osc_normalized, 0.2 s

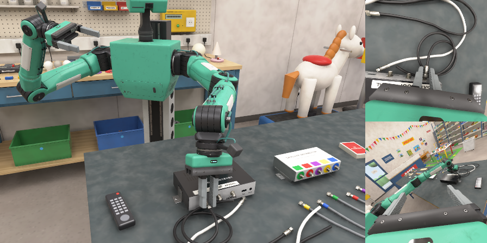R 564 -12 378, 4 98 -19, 95 -10 -31, 110. L 866 479 40, 36 8 -93, 57 -81 15, 17. Camera 1405 549 492, -89 -23 -40, -25 97 1

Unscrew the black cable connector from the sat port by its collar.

[0.002, -0.001, -0.001, 0.000, 0.000, 0.001, -1.00, -0.009, 0.007, -0.006, -0.355, -0.171, -0.019, 0.70]
